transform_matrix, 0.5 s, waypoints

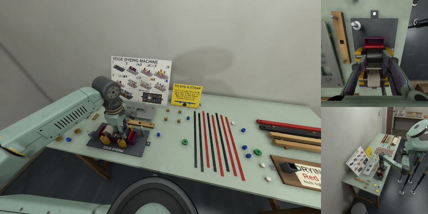R 573 118 88, 0 0 -100, -94 35 0, 39. Base. Camera 237 -12 552, 71 -11 -70, -15 -99 0
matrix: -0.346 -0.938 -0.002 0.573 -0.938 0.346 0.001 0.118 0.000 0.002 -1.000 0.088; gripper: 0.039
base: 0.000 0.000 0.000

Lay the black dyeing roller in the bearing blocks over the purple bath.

matrix: -0.345 -0.939 0.003 0.572 -0.939 0.345 -0.002 0.118 0.000 -0.004 -1.000 0.089; gripper: 0.055
